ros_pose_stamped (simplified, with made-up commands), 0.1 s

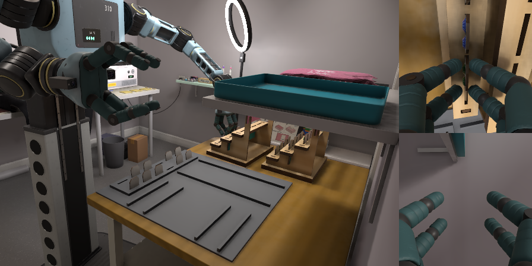R 552 -389 403, 99 14 -1, 1 0 100, 48, tips 18 -32 131, 19 32 131, -19 32 131, -19 -32 131. L 439 416 88, 17 -4 -98, 95 -25 18, 7, tips 19 12 131, 19 -12 130, -19 -12 131, -19 11 131. Base. Camera 785 -735 470, -36 88 -31, 92 40 5
right_pose: {position: {x: 0.5522, y: -0.3888, z: 0.4031}, orientation: {x: 0.466, y: 0.535, z: 0.533, w: 0.461}}
right_gripper: {position: 0.0478}
right_thumb: {thumb_x: 0.0185, thumb_y: -0.0321, thumb_z: 0.1312}
right_index: {index_x: 0.0186, index_y: 0.0320, index_z: 0.1310}
right_middle: {middle_x: -0.0186, middle_y: 0.0320, middle_z: 0.1307}
right_ring: {ring_x: -0.0186, ring_y: -0.0315, ring_z: 0.1309}
left_pose: {position: {x: 0.4393, y: 0.4155, z: 0.0877}, orientation: {x: 0.789, y: 0.608, z: 0.057, w: 0.069}}
left_gripper: {position: 0.0070}
left_thumb: {thumb_x: 0.0187, thumb_y: 0.0115, thumb_z: 0.1306}
left_index: {index_x: 0.0186, index_y: -0.0117, index_z: 0.1304}
left_middle: {middle_x: -0.0186, middle_y: -0.0115, middle_z: 0.1310}
left_ring: {ring_x: -0.0186, ring_y: 0.0114, ring_z: 0.1309}
base: {forward: 0.0000, left: 0.0000, turn_left: 0.000}

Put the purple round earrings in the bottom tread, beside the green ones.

right_pose: {position: {x: 0.5520, y: -0.3888, z: 0.4032}, orientation: {x: 0.466, y: 0.534, z: 0.534, w: 0.461}}
right_gripper: {position: 0.0480}
right_thumb: {thumb_x: 0.0185, thumb_y: -0.0323, thumb_z: 0.1313}
right_index: {index_x: 0.0186, index_y: 0.0319, index_z: 0.1310}
right_middle: {middle_x: -0.0186, middle_y: 0.0327, middle_z: 0.1307}
right_ring: {ring_x: -0.0186, ring_y: -0.0316, ring_z: 0.1310}
left_pose: {position: {x: 0.4349, y: 0.4092, z: 0.1044}, orientation: {x: 0.790, y: 0.608, z: 0.052, w: 0.065}}
left_gripper: {position: 0.0097}
left_thumb: {thumb_x: 0.0187, thumb_y: 0.0135, thumb_z: 0.1306}
left_index: {index_x: 0.0186, index_y: -0.0125, index_z: 0.1304}
left_middle: {middle_x: -0.0186, middle_y: -0.0134, middle_z: 0.1310}
left_ring: {ring_x: -0.0186, ring_y: 0.0132, ring_z: 0.1309}
base: {forward: 0.0001, left: 0.0000, turn_left: 0.000}
